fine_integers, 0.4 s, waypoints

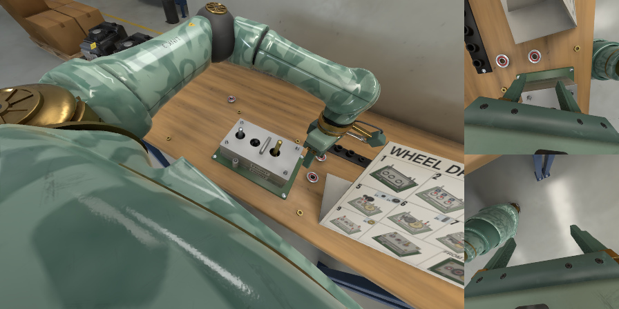R 120 -527 129, 0 -1 -100, 1 -100 1, 110. L 433 -2 134, -4 -15 -99, -98 22 1, 60. Base. Head 40 60. Camera 106 43 538, 38 32 -87, 64 -77 0
12013,-52656,12944,31332,106,-22,11000,43330,-221,13433,18801,-23535,1348,5975,0,0,0,6987,10496

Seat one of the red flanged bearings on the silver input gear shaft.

12015,-52669,12935,31340,105,-16,11000,44626,-4611,5612,22487,-19753,2383,5975,-9,-6,-2,6979,10494
